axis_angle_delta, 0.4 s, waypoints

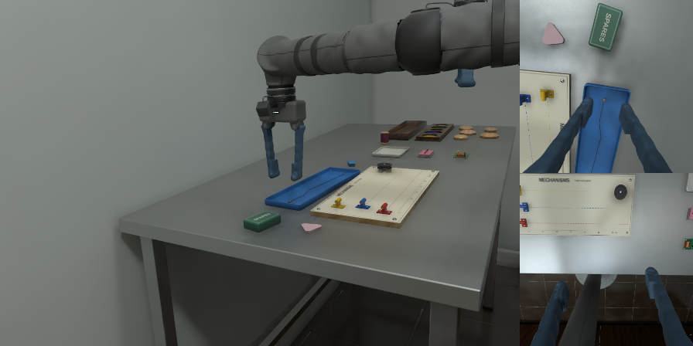R 400 -115 1118, 0 0 -100, 19 -98 0, 124. L 725 182 941, 0 0 -100, 100 -6 0, 44. Camera 254 993 1181, 54 -81 -25, -84 -54 -6

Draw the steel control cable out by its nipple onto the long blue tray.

left position: -0.1 0.0 4.8; rotation: 0.11 0.98 0.17 0.3
